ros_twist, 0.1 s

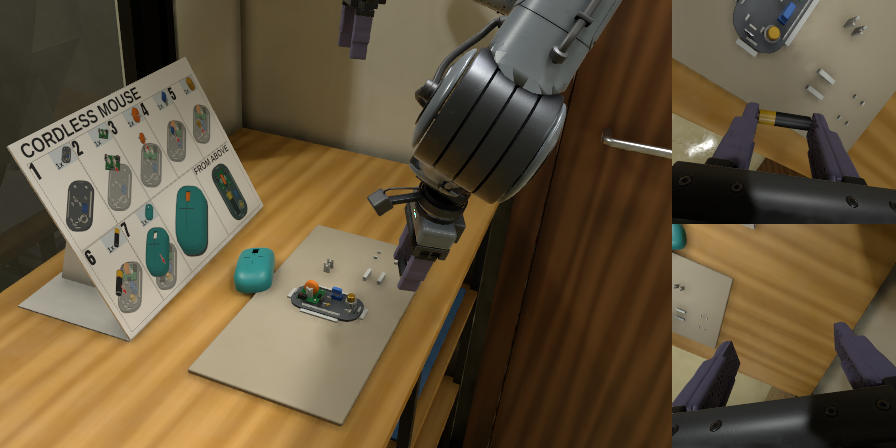R 501 -207 287, 3 13 -99, 54 -83 -9, 94. L 274 106 68, 28 -12 -95, 42 -88 23, 49. Base. Camera 67 952 646, 31 -80 -51, -92 -39 5

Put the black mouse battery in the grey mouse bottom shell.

right_twist: {linear: {x: 0.000, y: 0.000, z: 0.000}, angular: {x: 0.00, y: 0.00, z: 0.00}}
right_gripper: {position: 0.094}
left_twist: {linear: {x: 0.053, y: 0.057, z: -0.001}, angular: {x: 0.39, y: -0.26, z: -1.40}}
left_gripper: {position: 0.043}
cmd_vel: {linear: {x: 0.000, y: 0.000}, angular: {z: 0.00}}
